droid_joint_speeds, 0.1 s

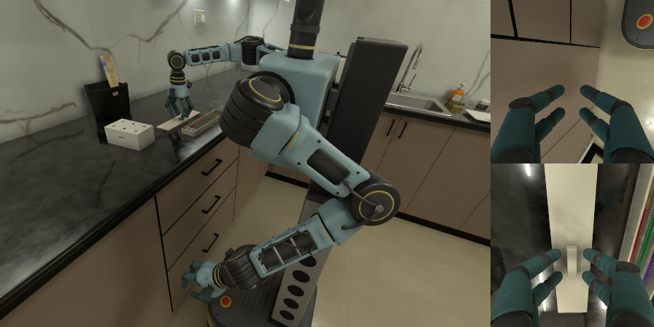R joints 98 34 -106 78 99 -80 -140, 552 -186 889, 0 0 -100, -100 -3 0, 28, tips 19 -22 131, 19 22 131, -19 22 131, -19 -22 131. L joints -67 -14 20 118 66 -26 -72, 167 298 629, 64 -1 -77, -77 0 -64, 20, tips 19 18 131, 19 -18 131, -19 -18 131, -19 18 131. Torso joints 647. Base. Camera -65 611 1283, 29 -79 -53, -91 -40 9

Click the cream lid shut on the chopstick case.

[0.00, 0.00, 0.00, -0.01, 0.00, 0.00, -0.01, 0.74, 0.000, 0.000, 0.000, 0.000, 0.000, 0.000, 0.000, 0.000, 0.000, 0.000, 0.000, 0.000, 0.00, 0.00, 0.00, 0.00, -0.01, 0.00, 0.01, 0.82, 0.000, 0.000, 0.000, 0.000, 0.000, 0.000, 0.000, 0.000, 0.000, 0.000, 0.000, 0.000, 0.000, 0.000, 0.000, 0.00]
